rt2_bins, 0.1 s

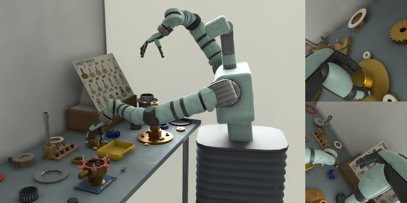R 404 -1 442, 0 0 -100, 100 0 0, 81, tips 13 -10 103, 18 89 104, 3 90 105. L 679 92 22, 0 0 -100, -91 -42 0, 32, tips 12 -15 105, 18 -61 106, 3 -59 106. Base. Camera 64 1647 667, 20 -95 -26, -98 -20 -1

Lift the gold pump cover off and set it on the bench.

0 128 128 128 128 128 128 0 128 128 128 128 128 128 128 128 128 128 128 134 128 128 128 112 128 130 128 128 126 128 128 125 128 128 128 128
